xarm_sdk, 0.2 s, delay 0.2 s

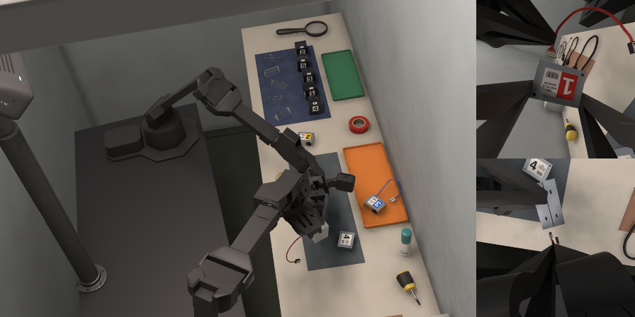R 359 -126 162, 4 1 -100, 31 -95 0, 1. L 415 -102 135, -7 -99 -9, -5 10 -99, 49. Camera 203 -1044 1449, 3 68 -73, 97 -19 -14
right.set_servo_cartesian([358.7, -126.4, 161.9, 179.8, -2.3, 18.0])
right.set_gripper_position(9)
left.set_servo_cartesian([415.3, -102.2, 135.2, -95.3, -3.4, 176.2])
left.set_gripper_position(629)

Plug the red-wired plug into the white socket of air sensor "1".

right.set_servo_cartesian([361.0, -125.9, 161.2, 179.5, -2.5, 18.0])
right.set_gripper_position(0)
left.set_servo_cartesian([415.0, -102.1, 135.3, -95.5, -3.3, 176.3])
left.set_gripper_position(500)
